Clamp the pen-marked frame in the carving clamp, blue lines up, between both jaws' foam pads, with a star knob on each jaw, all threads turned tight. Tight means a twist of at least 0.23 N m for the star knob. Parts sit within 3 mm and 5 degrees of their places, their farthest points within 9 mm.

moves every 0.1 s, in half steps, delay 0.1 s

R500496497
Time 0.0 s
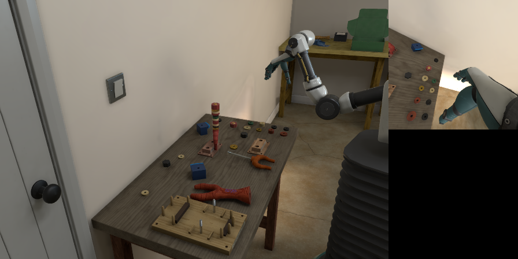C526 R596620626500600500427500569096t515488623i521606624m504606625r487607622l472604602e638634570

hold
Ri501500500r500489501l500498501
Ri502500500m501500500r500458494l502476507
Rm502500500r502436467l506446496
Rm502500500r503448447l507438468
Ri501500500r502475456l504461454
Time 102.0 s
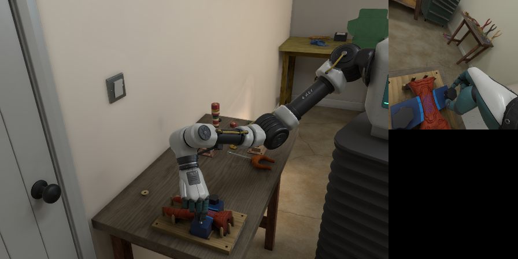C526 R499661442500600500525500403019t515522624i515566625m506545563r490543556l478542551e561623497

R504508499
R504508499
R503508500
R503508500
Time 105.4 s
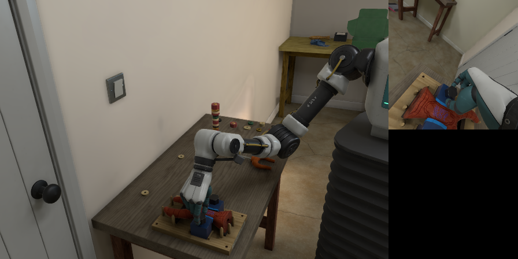C526 R500663444504600507456508411024t514522624i515578626m506545563r490543556l478542551e572636503

R473498544508492497500
R479500547503490498500i501489499
R503498539502490499500i502489499
R530496518501490502500i501493499
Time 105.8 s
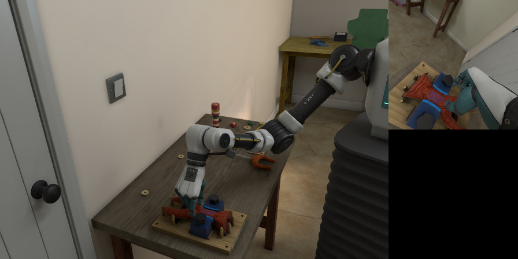C526 R497663453505599510461512409024t514519624i516571625m506545563r490543556l478542551e569633509

R549496497501488502500i500501500m500499504r500498503l500498503
R554498479502488499500i499505500m500499505
R550500467500488497500i500509501m500499505r500498503l500499503
R527502461499490498500i499512501m500500502r500500502
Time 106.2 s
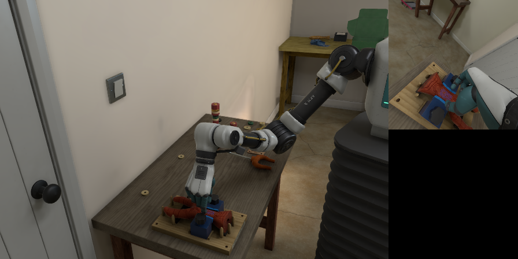C526 R506663451503599511468512406022t514519624i516568624m506544568r490541559l478540553e573637509

R500500466500490500500i500510501m500500501l501500502
R470498482500490500500i500502500m500500502r500500502l501499502
R453496499500488500500t501500500i500498500m500500504l501499504
R444496515500490500500m500500504r500500502l500499503
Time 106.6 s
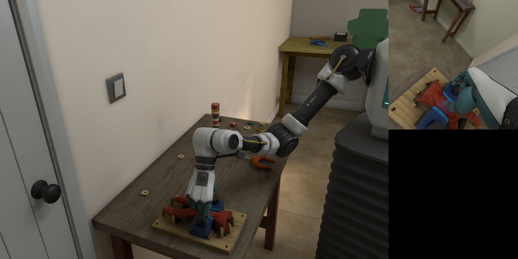C526 R502664445503599511477511403028t514519624i517581626m506544570r490541561l479539556e570633503

R445496529501492502500i498493500r500500502
R466498539501492502500i499488499r500500502l500500501
R497496537501490502500i500489499r500500502
R526496523501490502500i500497500
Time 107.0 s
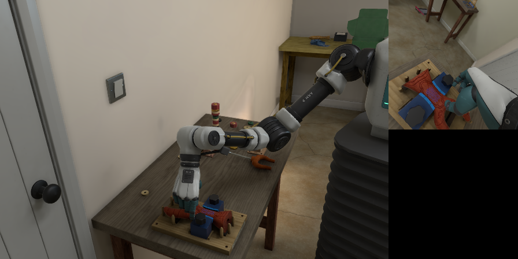C526 R495664452502599512483512402024t515519624i515573625m506544573r490541564l478539558e565629505

R547496508500490500500i500501500m500500501r500500502l500500501
R557498491499488498500i501503501
R559500475499488498500i501507501r500499501
R537500466500488500500i500511502
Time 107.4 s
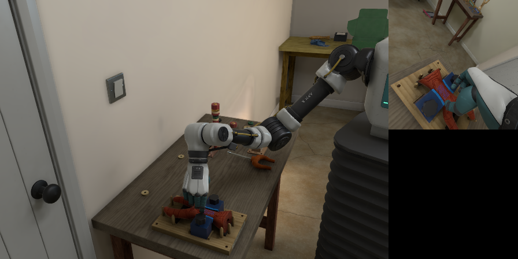C526 R504663452501599511490511401022t515519624i516568625m506543573r490541565l478539559e569633509

R507500465502490499500i500510501
R474498474502490499500i500502500
R455498488500490500500i500499499
R445496502498490501500i499497499
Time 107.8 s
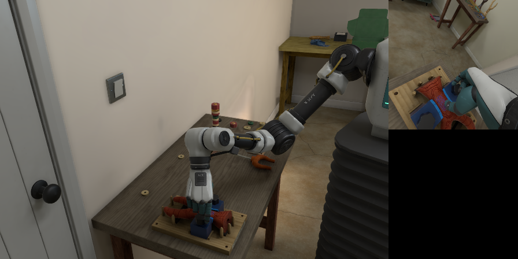C526 R501664446501599512499512401028t515519624i517581626m506544574r490540565l478539559e566630501

R443496516501490502500
R459498529501490502500i499488500
R487496534501490502500i500489500
R521496529500492500500i500496500
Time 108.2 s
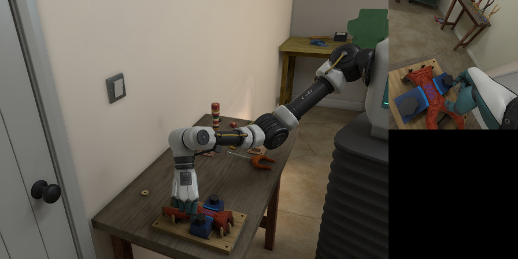C526 R492664451500599512506512401024t515519624i515573625m506544574r490540565l478539559e561623500

R544494517500490500500i500501500m500500501
R558498505500490500500
R562500487500488500500i501507501
R545502473500488500500i500511501
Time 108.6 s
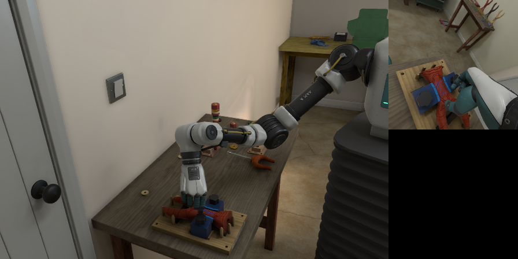C526 R502664453498599512512512401021t515519624i516568625m506543574r490540565l478539559e565629507

R516500467500490500500i500510501
R482498471500490500500i500502500
R459498477502490499500i500499500r500500501
R445496488500490500500i499497500
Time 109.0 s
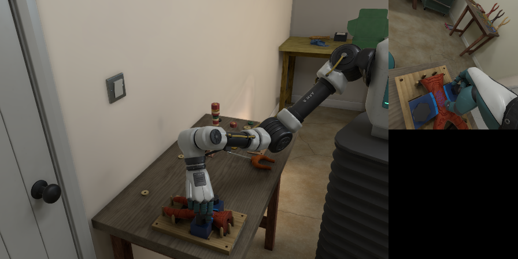C526 R500664446498599511521512403028t515519624i517581626m506544574r490540566l478539559e563626498

R440496501501490502500i498493500
R456496521501490502500i499489499
R480496531500490500500i500490499
R513496532498492501500i500497499
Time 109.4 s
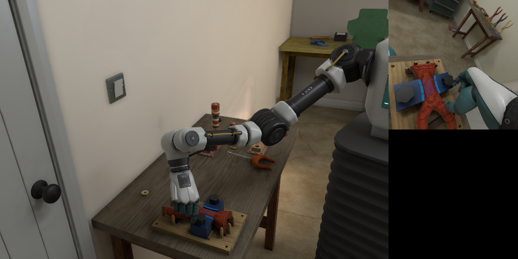C526 R490664449497599511528512405024t515519624i515573625m506544574r490540566l478539559e557615493

R540494525500490503500i500501500
R557498518501490502500i501503501
R564500501500488497500i501507501
R550502484500488497500i500511502
